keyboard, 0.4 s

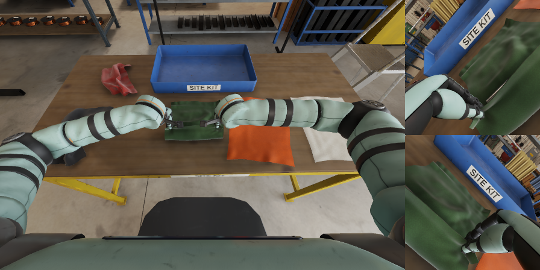R 57 502 346, -5 100 -8, -2 8 100, 0, tips 13 36 105, 18 44 106, 4 41 106. L -128 503 343, 2 100 -8, 1 -8 -100, 0, tips 13 -35 106, 19 -43 106, 3 -38 105. Base. Head 0 55. Camera 555, 0 86 52, 100 0 0

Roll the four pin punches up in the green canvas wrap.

R> d2 r16 s23 k7 L> a1 r17 s22 k8
